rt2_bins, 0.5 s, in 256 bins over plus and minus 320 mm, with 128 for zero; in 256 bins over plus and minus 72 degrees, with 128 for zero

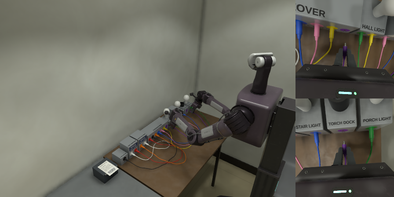R 633 -404 51, 34 1 -94, 0 -100 -1, 10. L 627 -76 61, 34 -28 -90, 1 -95 30, 10. Base. Camera -184 1227 1132, 56 -68 -47, -77 -63 -1

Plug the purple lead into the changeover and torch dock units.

0 129 128 126 127 128 128 255 132 127 123 128 128 128 255 128 128 128
